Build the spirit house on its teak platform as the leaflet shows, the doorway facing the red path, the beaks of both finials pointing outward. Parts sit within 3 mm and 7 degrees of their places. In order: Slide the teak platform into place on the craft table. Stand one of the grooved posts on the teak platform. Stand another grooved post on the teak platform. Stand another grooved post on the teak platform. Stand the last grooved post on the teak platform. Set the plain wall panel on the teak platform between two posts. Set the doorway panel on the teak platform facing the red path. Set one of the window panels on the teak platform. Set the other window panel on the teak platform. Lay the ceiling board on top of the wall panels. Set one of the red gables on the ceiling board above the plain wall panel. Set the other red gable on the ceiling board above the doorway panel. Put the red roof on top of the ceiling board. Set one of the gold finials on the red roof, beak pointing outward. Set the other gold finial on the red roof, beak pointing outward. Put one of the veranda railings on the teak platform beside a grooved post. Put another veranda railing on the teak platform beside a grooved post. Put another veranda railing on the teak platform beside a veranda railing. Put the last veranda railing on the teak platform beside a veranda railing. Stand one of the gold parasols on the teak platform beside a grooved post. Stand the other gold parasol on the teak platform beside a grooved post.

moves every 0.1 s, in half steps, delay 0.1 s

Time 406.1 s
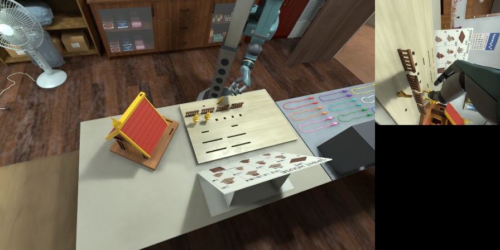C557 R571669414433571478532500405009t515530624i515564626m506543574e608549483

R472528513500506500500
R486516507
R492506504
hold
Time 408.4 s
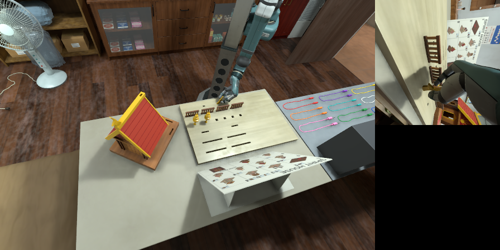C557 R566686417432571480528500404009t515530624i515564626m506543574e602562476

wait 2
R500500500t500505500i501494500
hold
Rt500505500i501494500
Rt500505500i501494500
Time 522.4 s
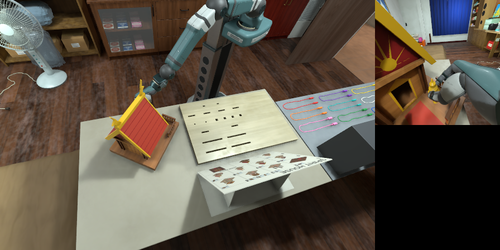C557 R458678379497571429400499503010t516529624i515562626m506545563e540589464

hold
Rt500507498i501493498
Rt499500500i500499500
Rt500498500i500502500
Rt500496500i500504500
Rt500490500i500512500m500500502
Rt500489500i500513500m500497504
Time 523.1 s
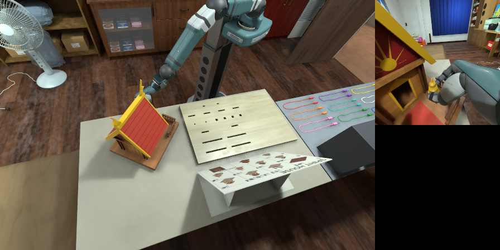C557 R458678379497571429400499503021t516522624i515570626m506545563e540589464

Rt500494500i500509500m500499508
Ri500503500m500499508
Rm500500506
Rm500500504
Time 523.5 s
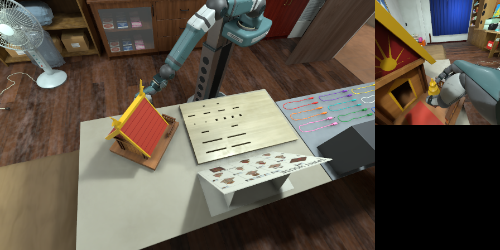C557 R458678379497571429400499503027t516518624i515576626m506543572e540589464

R502490501
R502474501
R500462500
R500460500
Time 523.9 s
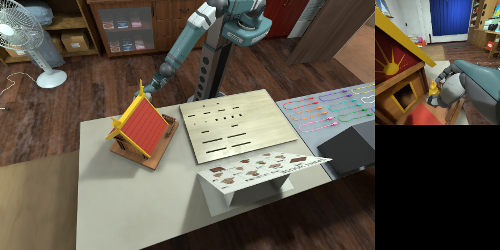C557 R458672379497571429400499503027t516518624i515576626m506543574e541585464

R504460505
R512464511
R528470526
R550480548
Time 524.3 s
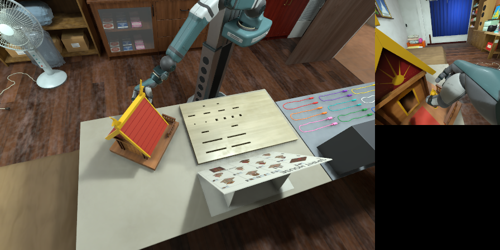C557 R462665384497571429400499503027t516518624i515576626m506543574e543575466

R564486562
R571486566
R572488565
R567490561501500498500
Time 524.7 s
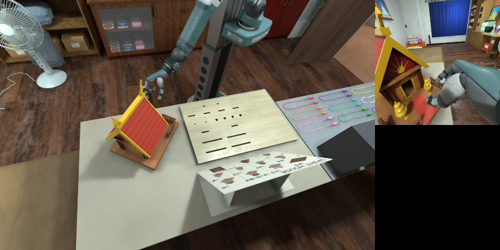C557 R477662398497571429400499504027t516518624i515576626m506543574e548559471

R555492551
R542494535
R526496519500500500500
R512498508
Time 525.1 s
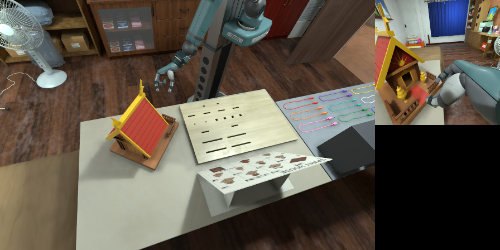C557 R485660405496571429400499504027t516518624i515576626m506543574e552552475

hold
hold
hold
hold
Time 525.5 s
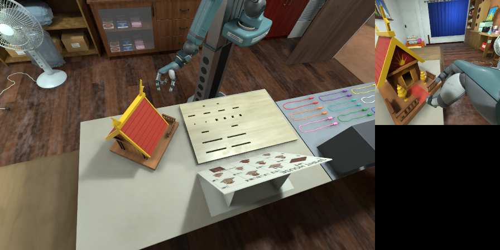C557 R485660405497571429400499504027t516518624i515576626m506543574e552552475

hold
hold
hold
hold
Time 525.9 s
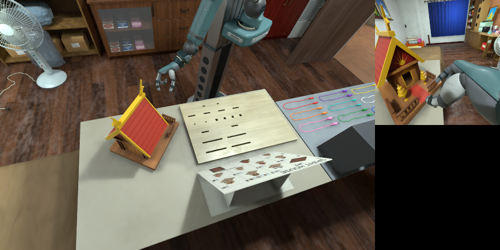C557 R485660405497571429400499504027t516518624i515576626m506543574e552552475

done
